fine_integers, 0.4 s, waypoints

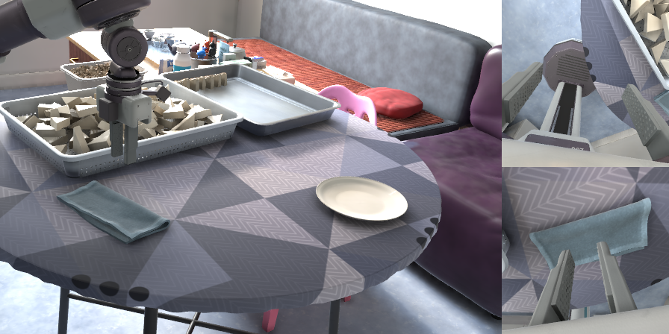R 260 -463 858, 0 0 -100, -49 -87 0, 30. L 378 -13 1018, 0 0 -100, 0 -100 0, 104. Camera -692 -863 1347, 89 14 -43, 20 -98 10
26026,-46278,85778,-30396,7907,51,2953,37763,-1326,101766,-31397,-11,35,10400

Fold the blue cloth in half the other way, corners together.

22790,-43851,78428,-30595,7053,109,4553,37739,-1341,101774,-31404,-12,13,10400
